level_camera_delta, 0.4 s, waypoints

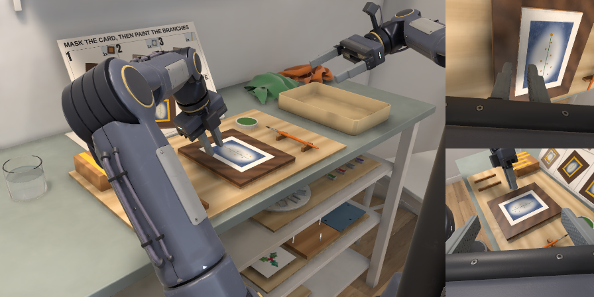R 255 283 982, -87 41 -26, -29 0 96, 110. L -8 438 873, 31 91 29, 66 -43 61, 20. Base. Camera 506, 1 45 89, 100 -3 0

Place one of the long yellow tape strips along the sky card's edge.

R500501501 L502498500500500500500 B500500499
